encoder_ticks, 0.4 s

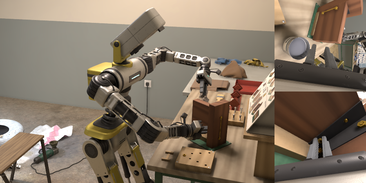R joints 62 8 -109 88 -41 -41 -126, 454 181 890, 63 77 -15, 48 -23 85, 12. L joints 98 102 -104 97 138 -78 -24, 336 405 1007, 21 -74 -64, -29 -67 68, 24. Torso joints 426. Base. Camera 880 -1400 1667, -45 83 -33, 88 47 0
2756,2136,806,3053,1579,1584,613,12,3166,3207,867,3153,3620,1163,1773,24,426,0,0,2048

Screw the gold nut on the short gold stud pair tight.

2749,2161,860,3065,1667,1674,711,8,3166,3207,867,3153,3620,1163,1772,24,426,0,0,2048
